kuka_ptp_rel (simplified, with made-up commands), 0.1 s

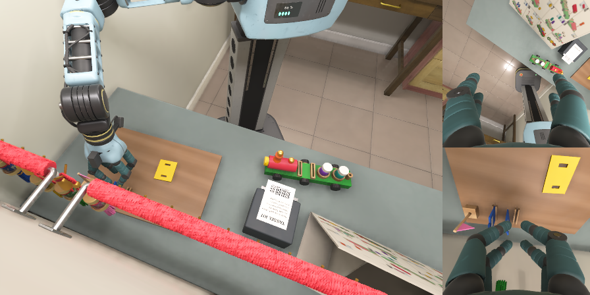R joints 100 103 -110 102 81 -67 -67, 391 -553 890, 24 -7 -97, 36 93 2, 14, tips 19 -15 131, 19 15 131, -19 15 131, -19 -14 131. L joints 139 12 -138 41 -35 108 -73, 538 205 1262, 0 0 -100, 0 -100 0, 112, tips 19 66 131, 19 -66 131, -19 -66 131, -19 66 131. Torso joints 685. Base. Camera 694 -369 1463, -49 14 -86, 23 97 3

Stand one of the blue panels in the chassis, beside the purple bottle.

R: PTP_REL {A1 -0.20, A2 -0.79, A3 0.03, A4 -1.45, A5 0.70, A6 0.47, A7 -0.99}
L: PTP_REL {A1 0.19, A2 0.14, A3 0.01, A4 0.33, A5 0.01, A6 -0.09, A7 0.10}
